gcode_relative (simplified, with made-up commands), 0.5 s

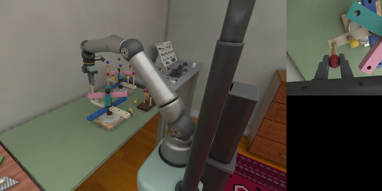R 667 -56 226, 0 1 -100, -97 26 1, 21. Base. Camera -98 526 618, 48 -75 -46, -83 -55 4

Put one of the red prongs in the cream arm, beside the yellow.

G91 G1 X-0.5 Y-0.2 Z-19.5 A0.0 B0.0 C0.0 S0.1
